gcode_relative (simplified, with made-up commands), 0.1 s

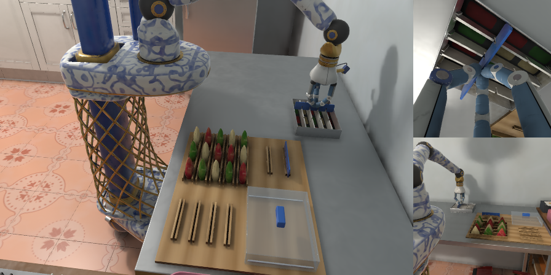R 616 -22 61, -3 1 -100, 2 -100 -1, 0, tips 0 -9 146, 5 4 145, -6 4 146. Base. Camera 354 -1044 629, -10 80 -60, 99 13 2

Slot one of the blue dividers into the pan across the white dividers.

G91 G1 X0.5 Y0.0 Z-5.0 A0.0 B0.0 C0.0 S23.7
